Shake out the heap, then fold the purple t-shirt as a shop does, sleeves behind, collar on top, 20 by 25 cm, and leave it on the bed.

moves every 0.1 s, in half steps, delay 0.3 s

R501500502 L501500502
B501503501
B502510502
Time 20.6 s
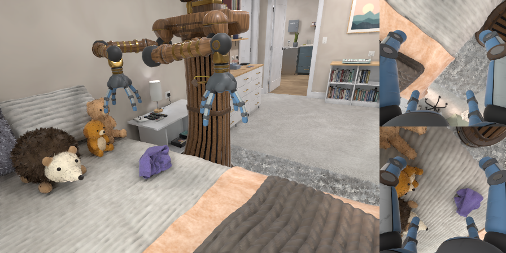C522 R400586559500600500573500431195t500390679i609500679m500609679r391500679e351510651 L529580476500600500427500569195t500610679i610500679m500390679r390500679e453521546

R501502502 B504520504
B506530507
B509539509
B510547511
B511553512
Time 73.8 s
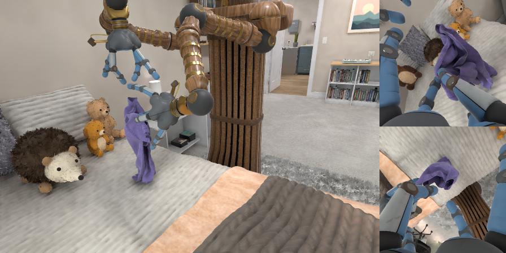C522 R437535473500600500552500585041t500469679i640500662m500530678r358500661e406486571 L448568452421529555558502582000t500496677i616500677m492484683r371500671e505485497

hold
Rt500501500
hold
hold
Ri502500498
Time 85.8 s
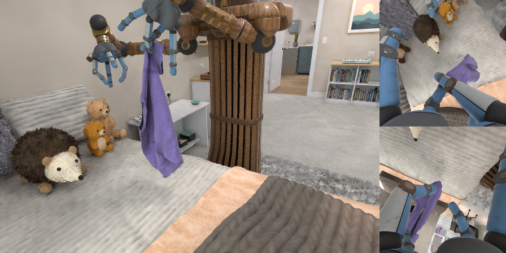C522 R405543520519591462589500545046t500467679i644500659m500533679r354500658e386514645 L460508455442576528543500590000t500485671i616500677m480508667r371500671e497462539

hold
hold
hold
hold
hold
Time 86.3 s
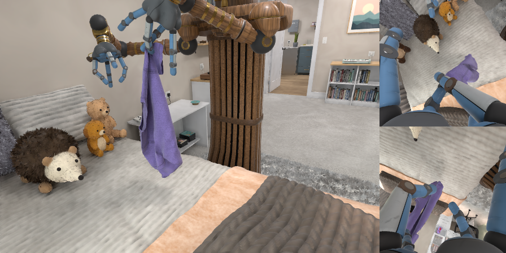C522 R405543520519591462589500545046t500467679i644500659m500533679r354500658e386514645 L460508455442576528543500590000t500485671i616500677m480508667r371500671e497462539

hold
hold
hold
hold
hold
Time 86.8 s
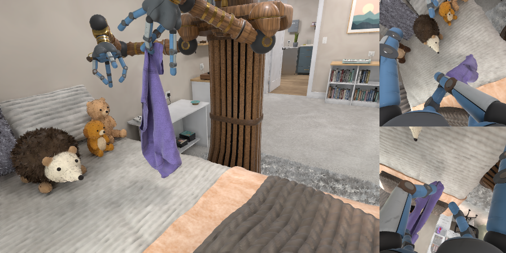C522 R405543520519591462589500545046t500467679i644500659m500533679r354500658e386514645 L460508455442576528543500590000t500485671i616500677m480508667r371500671e497462539

hold
hold
hold
hold
hold
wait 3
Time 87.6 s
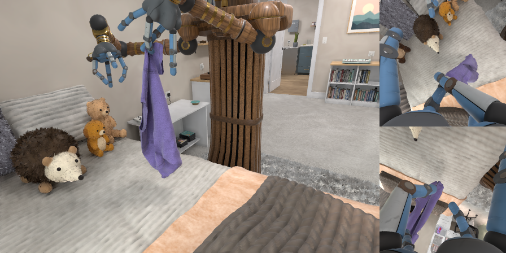C522 R405543520519591462589500545046t500467679i644500659m500533679r354500658e386514645 L460508455442576528543500590000t500485671i616500677m480508667r371500671e497462539

hold
hold
hold
hold
hold
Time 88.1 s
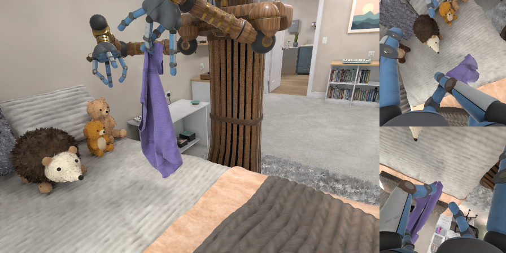C522 R405543520519591462589500545046t500467679i644500659m500533679r354500658e386514645 L460508455442576528543500590000t500485671i616500677m480508667r371500671e497462539

hold
hold
hold
hold
hold
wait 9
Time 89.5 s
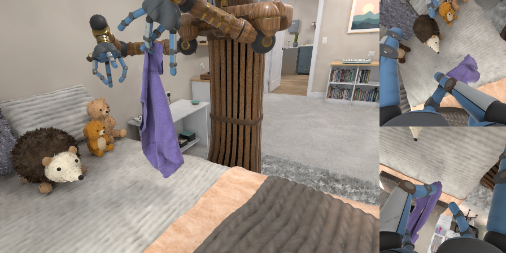C522 R405543520519591462589500545046t500467679i644500659m500533679r354500658e386514645 L460508455442576528543500590000t500485671i616500677m480508667r371500671e497462539

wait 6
R506502501499504496500
R507506500502508492500 L506498501497502502500
R509510499502514489500 L506498501494504502500
R511512498502518484500 L506496501494504502500
R511514498503520479500 L504496502494506502500
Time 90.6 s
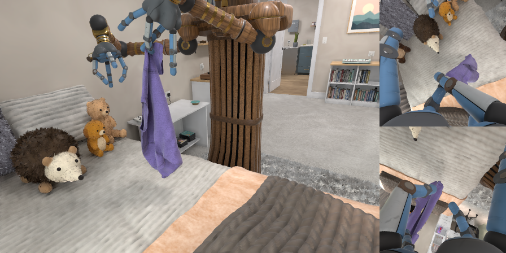C522 R405543520520590462590499544046t500467679i644500659m500533679r354500658e387514645 L461508455442576528543500590000t500485671i616500677m480508667r371500671e497462539

R512516497504522478500 L504496502492506503500
R514518496504524478500e501518502 L506496501492506503500
R514516496502526477500e502518503 L506496501491506501500
R515516497502524477500e503524508 L506496501491506501500
R513518498504524478500e502524503 L506496501492506503500
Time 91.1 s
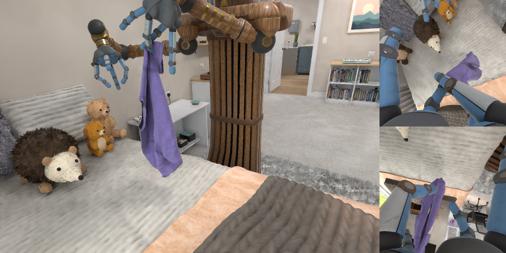C522 R408547519528587461594482528046t500467679i644500659m500533679r354500658e387520645 L461507455442577525547506588000t500485671i616500677m480508667r371500671e496462541

R512518497504524478500e503522508 L506494501491506504500
R514518496503524476500 L506496501491506504500
R514518496503524476500 L506498501492506503500
R514518496503524479500 L506496501492506503500
R514520496503524479500 L506496501491506501500
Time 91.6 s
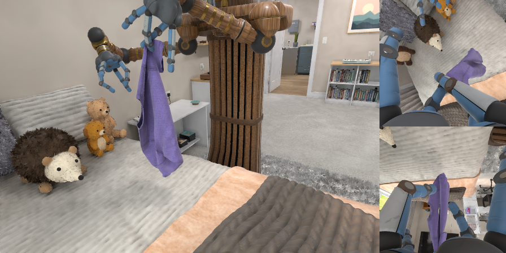C522 R411551518537582456592461503046t500467679i644500659m500533679r354500658e388526648 L461505455441578522552515584000t500485671i616500677m480508667r371500671e496462543

R514518496503524476500 L506496501491506501500
R514518496503524476500e507524510 L506496501492506503500
R514520493503524479500e507520510 L506496501492506503500
R514520493503524479500e508524512 L506496501492506503500
R514520496503526476500 L506496501492506503500
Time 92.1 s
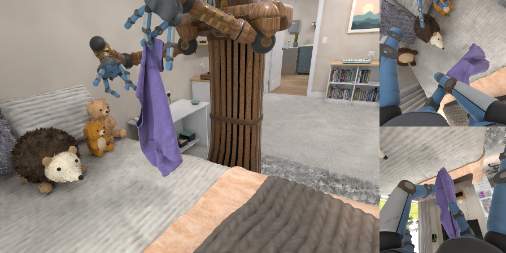C522 R414556516543574449579441481046t500467679i644500659m500533679r354500658e390534652 L462504455441579519556522580000t500485671i616500677m480509667r371500671e496463544

R514520496503524476500 L504496502492506503500
R514520493503524479500 L504496502491506504500
R514520493503524479500 L506496501491506504500
R514520493503524476500e511522512 L507496500491506501500
R514520493503524476500 L507496500491506501500
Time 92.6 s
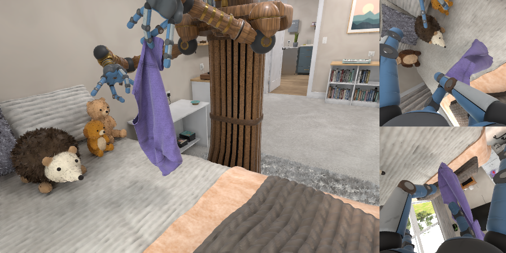C522 R417561514546566441557427462046t500467679i644500659m500533679r354500658e392542656 L462503455440578517560530574000t500485671i616500677m480509667r371500671e495463546

R514522493504524478500 L506496501492506503500e494512499
R514522493503520476500 L506496501492506503500
R513522491506516472500 L506496501492506503500
R512522489507512471500 L504496502492506503500
R512522489507510471500 L506496501492506503500
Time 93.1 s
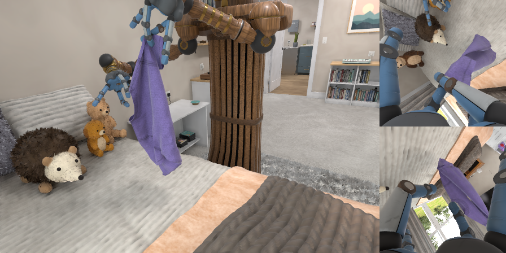C522 R420567511545559433528419448046t500467679i644500659m500533679r354500658e396549660 L462501455439578514564537567000t500485671i616500677m480509667r371500671e495464547

R515522490508508468500e507526488 L506496501492506503500
R515522490508508468500 L506496501492506503500
R514522488506510469500 L506496501491506501500
R514524488506510469500 L506496501489506502500
R514524488508508468500 L507496503491506504500
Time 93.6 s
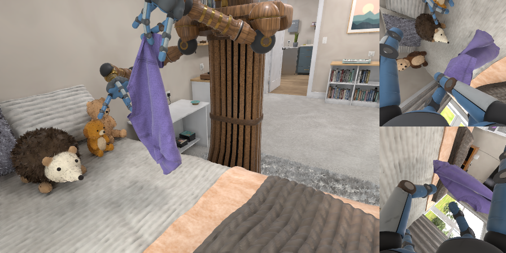C522 R423572508552550431498419441046t500467679i644500659m500533679r354500658e399558659 L462500455438578511566544561000t500485671i616500677m479509667r371500671e494465548

R514524488508508468500 L506496501492506503500
R514524488508510468500e514528488 L506496501492506503500
R514524488508510468500e513526491 L506496501492506503500
R514524488506508469500 L506496501492506503500
R514524488506508469500 L506496501492506503500
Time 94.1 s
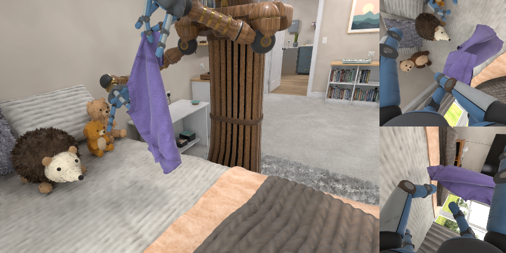C522 R427578505560537429469429436046t500467679i644500659m500533679r354500658e403568656 L463499455437577508569550552000t500485671i616500677m479509667r371500671e494466550

R516524487509510470500 L506496501491506501500
R516526487509510470500 L506498501491506501500
R516526487508510468500 L506498501492506503500
R514526486506510469500e522530490 L506496501491506504500
R516526484506508469500 L506496501491506504500
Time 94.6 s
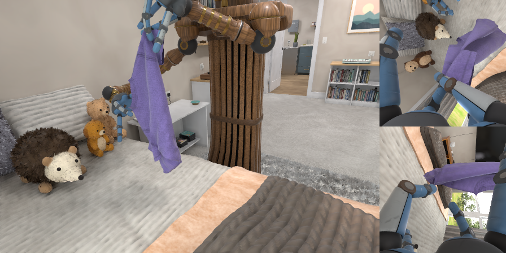C522 R430584501563524426444448435046t500467679i644500659m500533679r354500658e409578655 L463497455436577506571556544000t500485671i616500677m479509667r371500671e493466551

R514526486508508468500 L506496501492506503500
R514526486508510468500 L506496501492506503500
R514526486507510471500 L506496501492506503500
R516524487507508474500 L506498501492506503500
R514522488506508477500 L506498501494504502500
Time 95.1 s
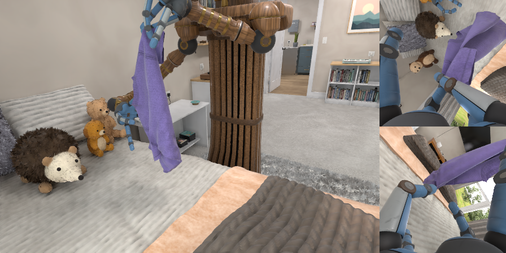C522 R433591497562511422426474438046t500467679i644500659m500533679r354500658e416588653 L463496455434575503571561535000t500485671i616500677m479509667r371500671e493467553

R511516491504506481500 L506498501496502501500
R508512494503504486500e505506497 L506498501496502501500
R506506498503502493500e496498498
Le505490497
R503500501
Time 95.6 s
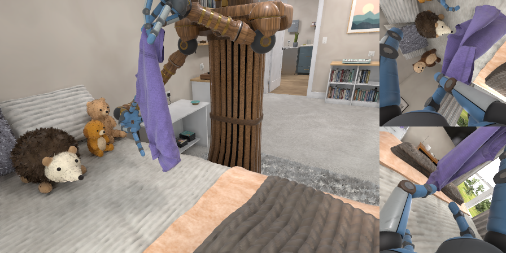C522 R436597493557501418418497443046t500467679i644500659m500533679r354500658e424596651 L464495455433575502572564528000t500485671i616500677m479509667r371500671e493467554

hold
hold
hold
hold
hold
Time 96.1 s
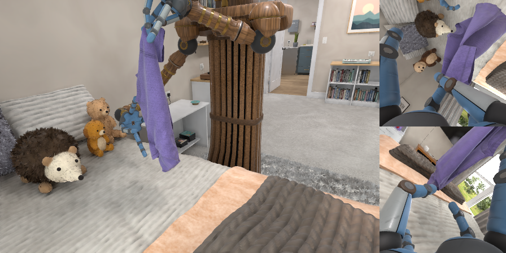C522 R437597493556500417417500444046t500467679i644500659m500533679r354500658e424596651 L464495455433574501572564527000t500485671i616500677m479509667r371500671e493466554

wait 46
R499492496
R496480491502498499500
R494468487504496495500
R492460484504494495500
R494454477506492494500e453460466
R494448470506492491500e451456458
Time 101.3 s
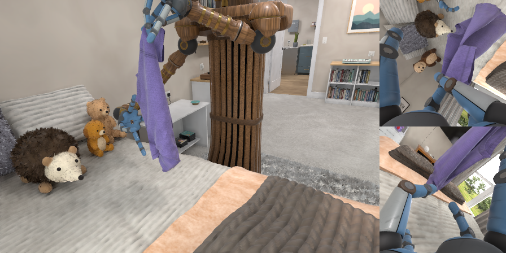C522 R436594491557500418418502443046t500467679i644500659m500533679r354500658e423595650 L464495455433574501572564527000t500485671i616500677m479509667r371500671e493466554

R498448465506490491500
R506452462506490491500
R511454459508490490500
R516458456508490490500
R525468455506494494500e477468443
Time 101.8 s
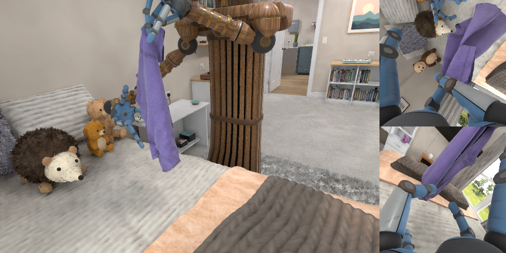C522 R434580483565500424424511436046t500467679i644500659m500533679r354500658e412585641 L464495455433574501572564527000t500485671i616500677m479509667r371500671e493466554

R532478455e486478450
R534486458500500500500e493488457
R533490463e497494463
R528494474e500496471
R522498483e501498480
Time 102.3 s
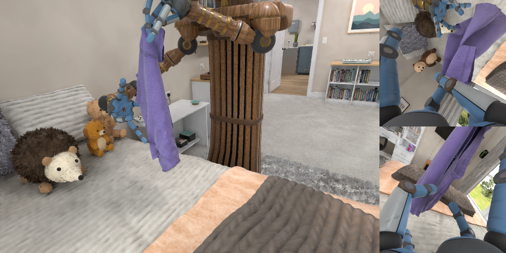C522 R440571471570501428430520432046t500467679i644500659m500533679r354500658e405576626 L464495455433574501572564527000t500485671i616500677m479509667r371500671e493466554

R512502492e501500487
R506502498e500498493
Re498498494
hold
hold
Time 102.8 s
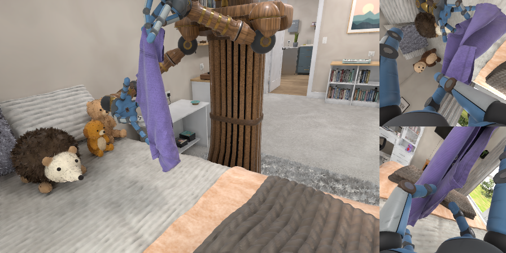C522 R445570465569500428429519432046t500467679i644500659m500533679r354500658e405576620 L464495455433574501572564527000t500485671i616500677m479509667r371500671e493466554

hold
hold
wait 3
R501504494
R498508487
R497512481
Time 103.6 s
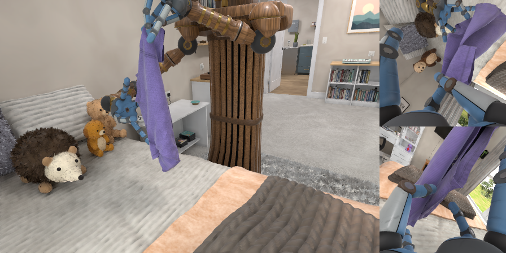C522 R445570465569500428429519432046t500467679i644500659m500533679r354500658e405576620 L464495455433574501572564527000t500485671i616500677m479509667r371500671e493466554

R494518477499500498500
R498524475
R498530472e506500465
R502534474
R502534477
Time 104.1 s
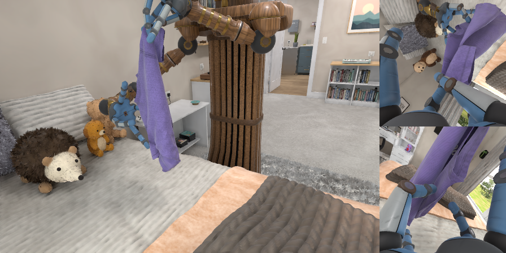C522 R443574460570499428430520432046t500467679i644500659m500533679r354500658e406577615 L464495455433574501572564527000t500485671i616500677m479509667r371500671e493466554

R504538481
R505538482
R509538484
R510540486
R511542488e528524477
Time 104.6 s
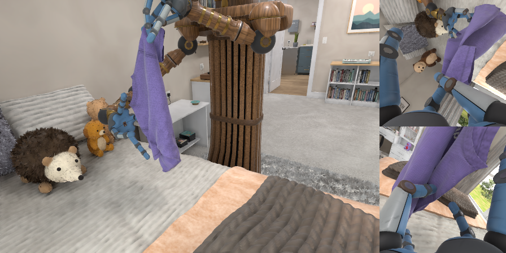C522 R443583454570499428430520432046t500467679i644500659m500533679r354500658e410580608 L464495455433574501572564527000t500485671i616500677m479509667r371500671e493466554

R509540489e526522478
R512538492
R507532493
R507524496
R506518498
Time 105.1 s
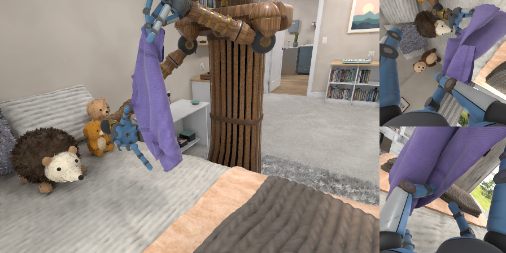C522 R445594450570499428430520432046t500467679i644500659m500533679r354500658e416586603 L464495455433574501572564527000t500485671i616500677m479509667r371500671e493466554

R504510499
hold
hold
hold
hold
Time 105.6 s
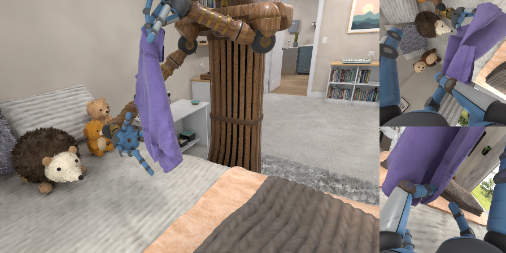C522 R446599449570499428430520432046t500467679i644500659m500533679r354500658e419589601 L464495455433574501572564527000t500485671i616500677m479509667r371500671e493466554

hold
hold
hold
hold
hold
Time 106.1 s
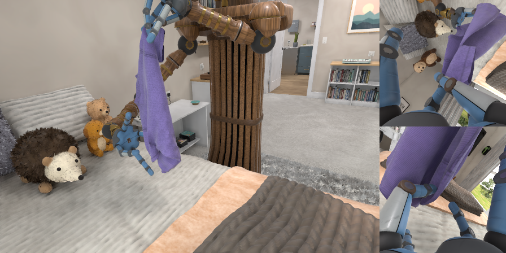C522 R446599449569499428430520432046t500467679i644500659m500533679r354500658e419589601 L464495455433574501572564527000t500485671i616500677m479509667r371500671e493466554

hold
hold
hold
hold
hold
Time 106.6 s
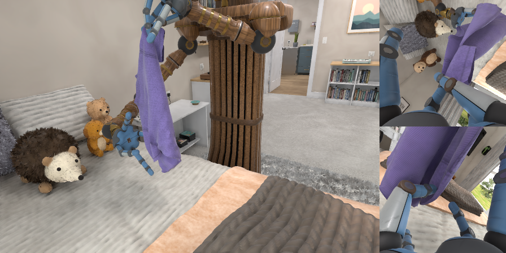C522 R446599449569499428430520432046t500467679i644500659m500533679r354500658e419589601 L464495455433574501572564527000t500485671i616500677m479509667r371500671e493466554

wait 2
R504500502t500504500i502500498m500496500
R506500501
R507500503t500504500m500496500
R508500504t500504500m500495500
R508500504t500504500
R509498503t500504500m500495500
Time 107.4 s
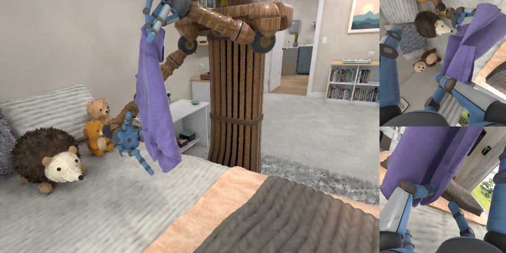C522 R446599449569499428429520432041t500470679i644500660m500531679r354500658e419589601 L464495455433574501572564527000t500485671i616500677m479509667r371500671e493466554

R511498505501500502500t500504500m500495500
R511500505t500504500m500495500
R508498504t500504500m500495500
R507498503t500504500m500495500
R507500503t500504500m500495500
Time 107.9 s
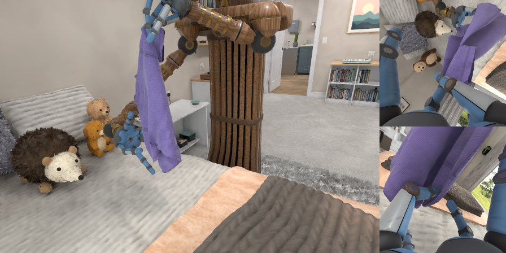C522 R448599450569500428429520432029t500476679i643500660m500525679r354500658e419589603 L464495455433574501572564527000t500485671i616500677m479509667r371500671e493466554

Rt500504500m500495500
Rt500505500m500495500
Rt500505500m500494500
Rt500505500m500494500
Rt500505500m500494499
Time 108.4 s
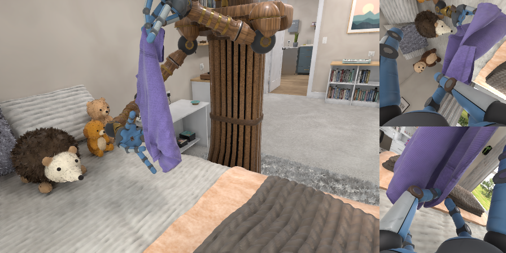C522 R449599451569500428429520432016t500482679i643500660m500518679r354500658e419590604 L464495455433574501572564527000t500485671i616500677m479509667r371500671e493466554

Rt500505500m500494499
Rt500505500m500494499
Rt500505500m500494501
Rt500506499m500493501
Rt500508499m500491499
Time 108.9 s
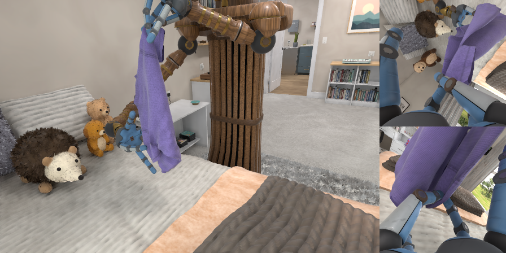C522 R449599451569500428429520432001t500489679i643500660m500510679r354500658e419590604 L464495455433574501572564527000t500485671i616500677m479509667r371500671e493466554

Rt500511495i502500498m500485493r501500501
Rt500522486i499500501m500465480r504500503
Rt500533475i495500504m500449463r507500506
Rt500536473i492500506m500446458r508500506
Ri491500507r508500506
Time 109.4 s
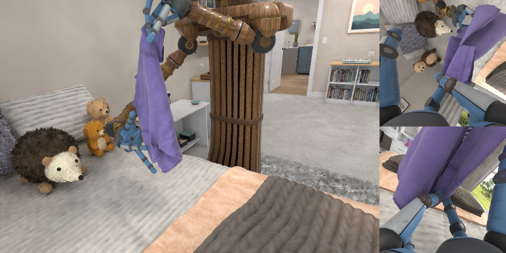C522 R449599451569500428429520432000t500491682i643500660m500510684r354500658e419590604 L464495455433574501572564527000t500485671i616500677m479509667r371500671e493466554

Ri492500506r508500506
Ri492500505r508500505
Ri495500503r508500505
Ri496500502r508500505
Ri494500503r508500505
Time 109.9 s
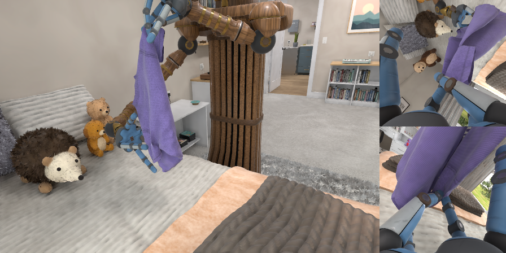C522 R449599451569500428429520432000t500490682i634500668m501507682r365500666e419590604 L464495455433574501572564527000t500485671i616500677m479509667r371500671e493466554

Ri493500504r508500505
Ri493500504r508500504
Ri494500503
Rr504500502
Rr503500501
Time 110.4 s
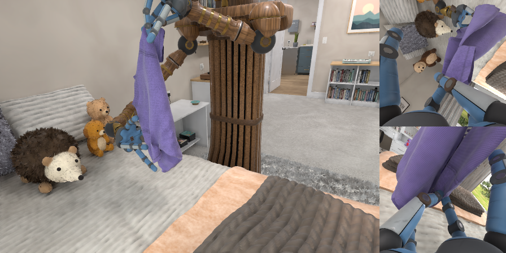C522 R449599451569500428429520432000t500490682i624500673m501507682r376500673e419590604 L464495455433574501572564527000t500485671i616500677m479509667r371500671e493466554

Ri498500501r503500501
Ri498500501
hold
hold
Ri499500500
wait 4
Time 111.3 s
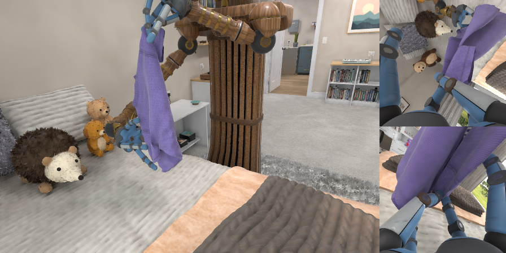C522 R449599451569500428429520432000t500490682i616500677m501507682r385500677e419590604 L464495455433574501572564527000t500485671i616500677m479509667r371500671e493466554

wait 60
R499496506502500503500 L508500497
R492492513503500508500 L514502493500498500500
R485488517504500514500 L522502490499494498500
R484486520507500517500e459458518 L526504488499492498500
R477480523508502519500e452448522 L528506484498492497500
R476478525509502521500e451442523 L529508483499490496500
R476474525509500521500e451436520 L529508483499490496500
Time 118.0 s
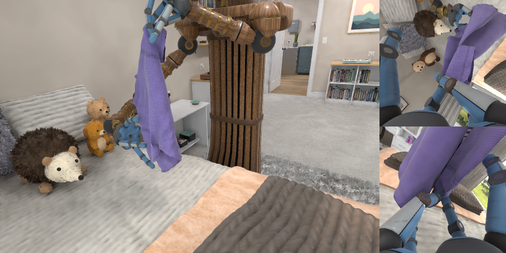C522 R447598453569506428428517432000t500490682i616500677m501507682r385500677e416587606 L466495453434575500572564528000t500485671i616500677m479509667r371500671e493467554

R478474524510500522500 L529510483499490496500
R479474526508502523500 L529512483498490497500
R479472526508502523500 L528512484498490497500
R481472525510500522500 L526512488499490496500
R481470522510500522500 L526512488499490496500
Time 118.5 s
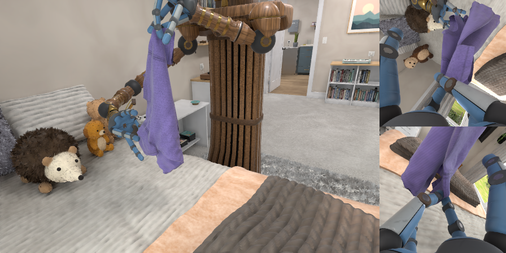C522 R439592459565525428425508435000t500490682i616500677m501507683r385500677e403571614 L473498448437577493571561534000t500485671i616500677m479509667r371500671e492468551

R483470521510502522500e465414509 L524514486498488497500
R483468521509502521500e469410508 L523516484498488497500e498506494
R486468522507500522500 L523516487499490496500e499506491
R486468522508500523500 L523516487499490496500
R487470521510502522500 L523518487498490497500
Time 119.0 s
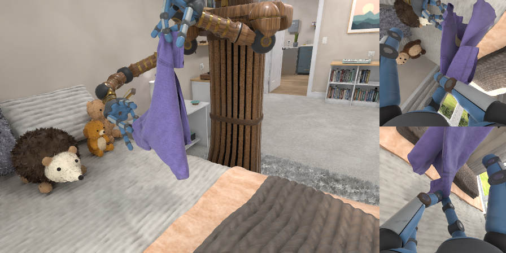C522 R433584466556544430423497437000t500490682i616500677m501507683r385500677e392550620 L479501444441579486570559541000t500485671i616500677m479509667r371500671e491472550

R486466519510502522500t500536473 L521516488499490498500
R487466521510500522500 L519518489499490496500
R489466519510500522500e495408496 L518518491499490496500
R488466518507502522500e500406493 L518518491499490496500
R491466518507502522500e504412495 L518520491498490497500
